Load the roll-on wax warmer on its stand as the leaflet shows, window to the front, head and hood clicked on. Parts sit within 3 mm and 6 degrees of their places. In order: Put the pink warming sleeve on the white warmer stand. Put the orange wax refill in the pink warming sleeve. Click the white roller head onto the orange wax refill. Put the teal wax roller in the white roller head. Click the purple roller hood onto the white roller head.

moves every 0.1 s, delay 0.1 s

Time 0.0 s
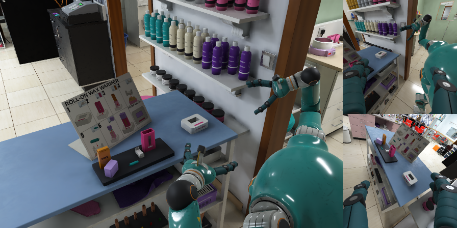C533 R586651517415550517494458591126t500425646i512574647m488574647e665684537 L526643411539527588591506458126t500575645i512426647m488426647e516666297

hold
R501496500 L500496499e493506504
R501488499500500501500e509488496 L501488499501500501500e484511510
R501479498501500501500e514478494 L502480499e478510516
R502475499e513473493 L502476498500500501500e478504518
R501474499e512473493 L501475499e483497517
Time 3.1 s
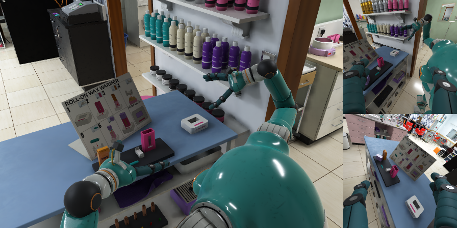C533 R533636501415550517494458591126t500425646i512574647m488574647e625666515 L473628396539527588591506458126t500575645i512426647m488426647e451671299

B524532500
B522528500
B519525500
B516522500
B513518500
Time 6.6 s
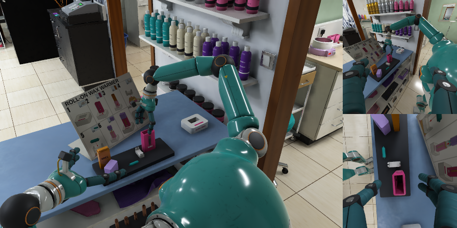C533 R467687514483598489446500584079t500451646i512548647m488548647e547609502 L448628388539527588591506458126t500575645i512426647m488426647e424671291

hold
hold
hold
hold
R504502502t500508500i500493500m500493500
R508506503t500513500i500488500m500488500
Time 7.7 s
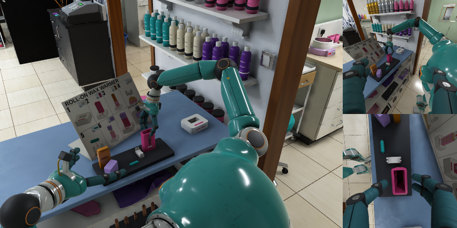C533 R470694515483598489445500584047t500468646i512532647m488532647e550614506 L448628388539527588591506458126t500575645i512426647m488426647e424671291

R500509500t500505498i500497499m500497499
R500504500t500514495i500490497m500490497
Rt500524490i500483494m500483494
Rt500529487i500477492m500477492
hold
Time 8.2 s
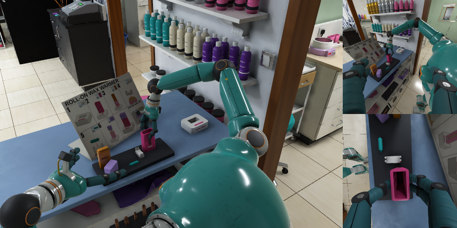C533 R470698515483598489445500584028t500478645i512523646m488523646e549615506 L448628388539527588591506458126t500575645i512426647m488426647e424671291

Rt500528487i500477492m500477492
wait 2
R500491500
R501480501
R504468502500500501500
R509461505500499502500
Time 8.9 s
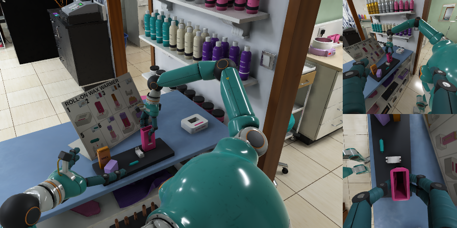C533 R471693515483598489445500584028t500478645i512523646m488523646e550614506 L448628388539527588591506458126t500575645i512426647m488426647e424671291

R518459512501499502500
R528463520501500502500
R535471527501500502500
R539480531501499502500
R540488533
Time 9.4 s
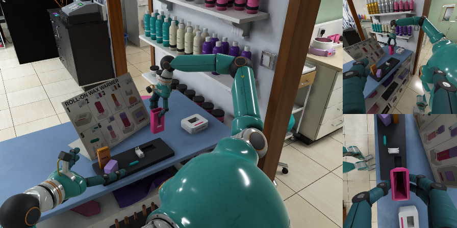C533 R484674525478597490445496583028t500478645i512523646m488523646e565612506 L448628388539527588591506458126t500575645i512426647m488426647e424671291

R541494534501499501500
R541500535501500502500
R541504535501500502500
R540508535501499502500
R539510534501499502500
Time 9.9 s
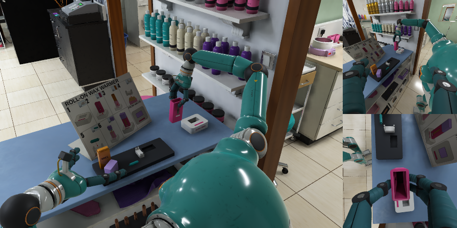C533 R507673544475596491444493582028t500478645i512523646m488523646e582619506 L448628388539527588591506458126t500575645i512426647m488426647e424671291

R539513534502500502500
R538515534502500502500
R535517531
R530517528501500501500
R523514521501500502500
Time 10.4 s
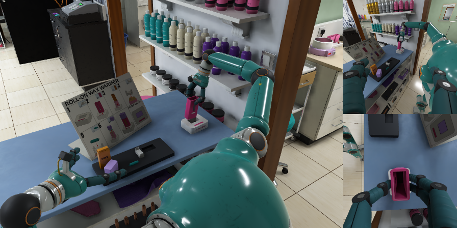C533 R527681561472596493443490582028t500478645i512523646m488523646e589625506 L448628388539527588591506458126t500575645i512426647m488426647e424671291

R516511515501500501500
R509508509
R504505504501500500500
hold
R501501500
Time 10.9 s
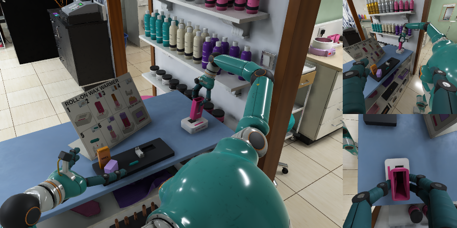C533 R534686567471595494443488582028t500478645i512523646m488523646e589626507 L448628388539527588591506458126t500575645i512426647m488426647e424671291

R500500500
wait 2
R495504498500499501500
R491508497501498501500
R493508498
R498505499
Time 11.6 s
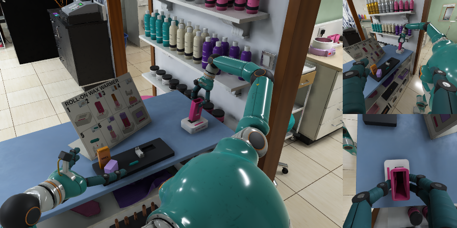C533 R532688567470595494442487581028t500478645i512523646m488523646e589626507 L448628388539527588591506458126t500575645i512426647m488426647e424671291

R502503500
R503502500
R502501500499500500500
R499502500499500498500
R496504502498500496500
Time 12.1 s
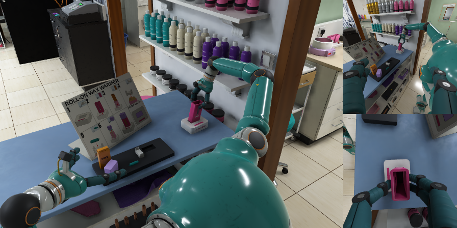C533 R532690567470595494442487580028t500478645i512523646m488523646e589626507 L448628388539527588591506458126t500575645i512426647m488426647e424671291

R493506503497500494500e477495505
R492507503497500493500
R492509502498500493500
R494508502499500496500
R497508501499500498500
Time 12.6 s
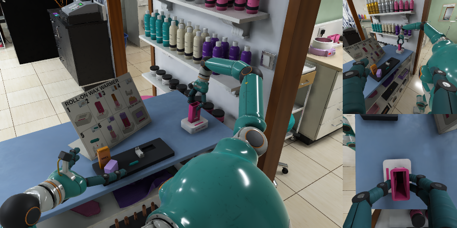C533 R529693568480597490441497581028t500478645i512523646m488523646e577624509 L448628388539527588591506458126t500575645i512426647m488426647e423671291

R499506501
R499504500
hold
hold
hold
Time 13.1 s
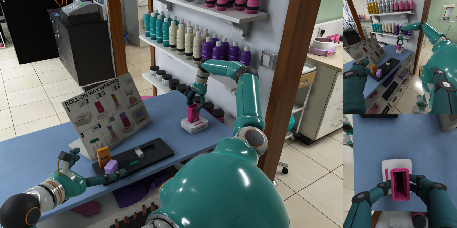C533 R528696568482598489441499581028t500478645i512523646m488523646e574624510 L448628388539527588591506458126t500575645i512426647m488426647e424671291

Rt500514495i500488496m500488496
Rt500501500i500499500m500499500
R500500500t500499500i500501500m500501500
Rt500498500i500503500m500503500
Rt500497500i500504500m500504500
Rt500492500i500508500m500508500
Rt500487500i500511500m500511500
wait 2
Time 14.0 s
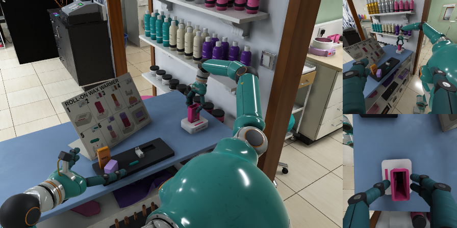C533 R528696568482598489441499581046t500468645i512531646m488531646e574624510 L448628388539527588591506458126t500575645i512426647m488426647e424671291

hold
R500492500
R500484500
R500477500
R501475499
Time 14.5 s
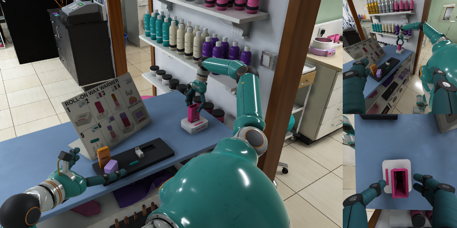C533 R528693568482598489441498581057t500462645i512537646m488536646e574623510 L448628388539527588591506458126t500575645i512426647m488426647e424671291

R502478494
R503482487
R506486477499500499500
R509490469
R509494468
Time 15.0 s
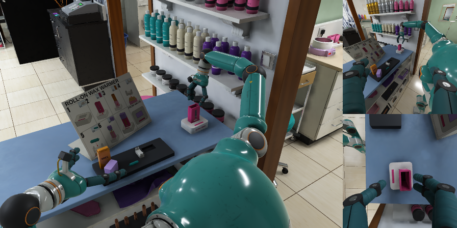C533 R530682562482598489441499581058t500462645i512537646m488536646e583623507 L448628388539527588591506458126t500575645i512426647m488426647e424671291

R508498471
R506502479
R503504487
R501503494
R501501498
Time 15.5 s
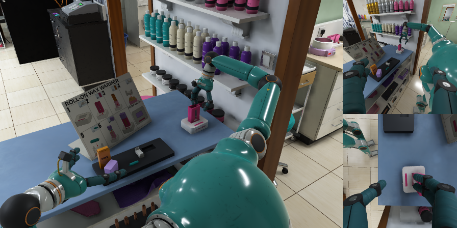C533 R533681549482598489441499581058t500462645i512537646m488536646e597632505 L448628388539527588591506458126t500575645i512426647m488426647e424671291

hold
hold
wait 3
Re501507502
hold
Re500510503
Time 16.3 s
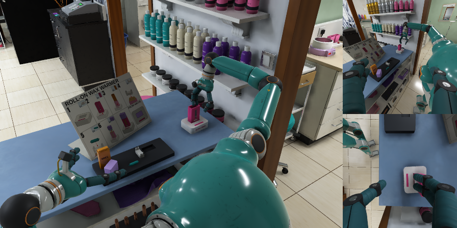C533 R533681548482598488441499581058t500462645i512537646m488536646e598634505 L448628388539527588591506458126t500575645i512426647m488426647e424671291

Re500515504
Re499514504
Re500515503
R501501500e499518504
Re497518505
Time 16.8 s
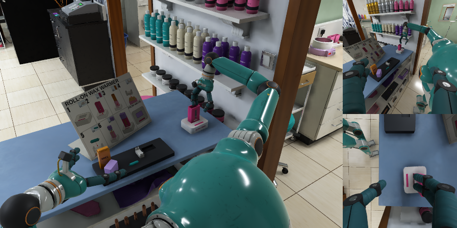C533 R533681549482598488441499581058t500462645i512537646m488536646e598641507 L448628388539527588591506458126t500575645i512426647m488426647e424671291

Re496519505
Re495521504
Re494523504
R497500498501500500500t500499500i500501500m500502500e493520504
R490499496504501502500
